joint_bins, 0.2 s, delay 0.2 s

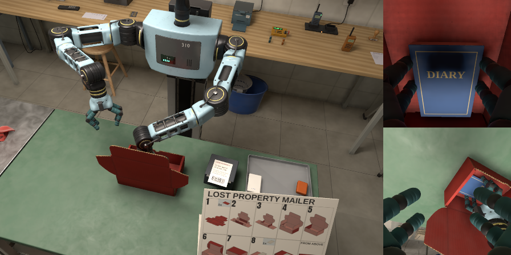R joints 92 63 -86 119 88 -79 -63, 462 -197 1020, 21 17 -96, -49 87 5, 60, tips 19 -38 120, 19 38 120, -19 37 120, -19 -38 120. L joints 78 1 -98 56 84 -76 -123, 523 -21 844, 0 1 -100, 100 0 0, 78, tips 18 46 131, 19 -48 132, -19 -49 132, -19 46 132. Torso joints 717. Base. Camera 1163 267 1882, -66 -12 -74, -23 97 5

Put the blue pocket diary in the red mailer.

128 128 128 128 128 128 128 137 128 128 128 128 128 128 128 128 128 128 128 128 128 128 128 128 128 128 128 203 128 132 128 128 124 128 128 124 128 128 132 128 128 128 128 128
